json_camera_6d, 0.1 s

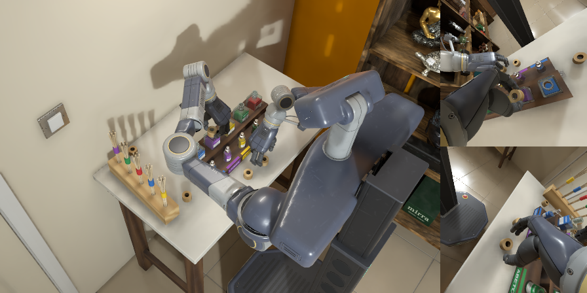R 158 32 1645, 8 51 86, -65 68 -34, 56, tips 15 12 124, 24 82 126, 7 82 125, -10 41 66, -22 39 60. L -26 -57 1598, -20 48 85, -84 -53 10, 26, tips 19 -26 124, 24 -67 126, 5 -66 125, -10 -43 56, -22 -42 50. Base. Camera 1382, 1 -60 -80
{"right": {"position": [0.158, 0.032, 1.645], "rotation": [0.759, 0.529, -0.380, -0.647, 0.681, -0.344], "gripper": 0.056, "thumb": [0.015, 0.012, 0.124], "index": [0.024, 0.082, 0.126], "middle": [0.007, 0.082, 0.125], "ring": [-0.010, 0.041, 0.066], "little": [-0.022, 0.039, 0.060]}, "left": {"position": [-0.026, -0.057, 1.598], "rotation": [-0.497, 0.699, -0.515, -0.845, -0.526, 0.101], "gripper": 0.026, "thumb": [0.019, -0.026, 0.124], "index": [0.024, -0.067, 0.126], "middle": [0.005, -0.066, 0.125], "ring": [-0.010, -0.043, 0.056], "little": [-0.022, -0.042, 0.050]}, "base": [0.000, 0.000, 0.000]}

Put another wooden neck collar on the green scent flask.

{"right": {"position": [0.157, 0.032, 1.646], "rotation": [0.759, 0.528, -0.381, -0.647, 0.681, -0.344], "gripper": 0.056, "thumb": [0.015, 0.011, 0.124], "index": [0.024, 0.081, 0.126], "middle": [0.007, 0.082, 0.125], "ring": [-0.010, 0.041, 0.066], "little": [-0.021, 0.039, 0.060]}, "left": {"position": [-0.027, -0.055, 1.600], "rotation": [-0.735, 0.540, -0.411, -0.658, -0.713, 0.241], "gripper": 0.010, "thumb": [0.015, -0.048, 0.117], "index": [0.022, -0.057, 0.122], "middle": [0.006, -0.056, 0.122], "ring": [-0.010, -0.043, 0.056], "little": [-0.021, -0.041, 0.051]}, "base": [0.000, 0.000, 0.000]}
